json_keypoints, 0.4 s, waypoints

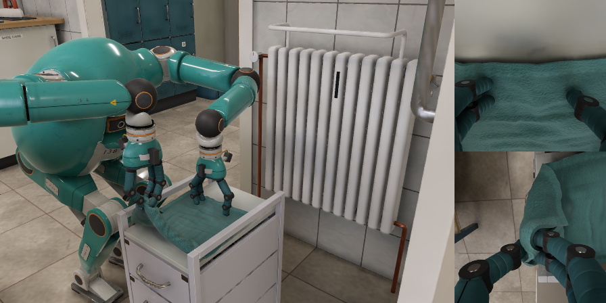R 496 -276 634, -2 -6 -100, 17 98 -6, 0, tips 0 -8 146, 12 4 147, -12 6 148. L 524 -56 517, -1 0 -100, 99 -17 -1, 80, tips 0 49 145, 12 -48 147, -12 -48 147. Camera 1044 -821 1076, -48 78 -40, 86 51 -2
{"right": {"points": [497.7, -268.8, 753.7, 493.9, -285.6, 634.5, 497.3, -266.0, 633.3], "thumb": [0.0, -7.9, 146.2], "index": [11.5, 3.8, 146.9], "middle": [-11.5, 6.4, 147.7]}, "left": {"points": [525.5, -55.7, 637.1, 573.7, -64.1, 516.7, 475.1, -47.6, 517.5], "thumb": [0.0, 49.1, 145.2], "index": [11.5, -48.1, 146.5], "middle": [-11.5, -47.9, 146.7]}}

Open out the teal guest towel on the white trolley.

{"right": {"points": [492.1, -306.7, 691.5, 484.3, -347.7, 578.5, 487.7, -328.2, 573.1], "thumb": [0.0, 24.1, 125.8], "index": [11.5, -19.6, 132.9], "middle": [-11.5, -20.1, 133.2]}, "left": {"points": [523.6, -80.9, 635.2, 572.3, -89.3, 515.1, 474.2, -73.0, 515.4], "thumb": [0.0, 49.2, 145.3], "index": [11.5, -47.8, 147.0], "middle": [-11.5, -47.8, 147.0]}}
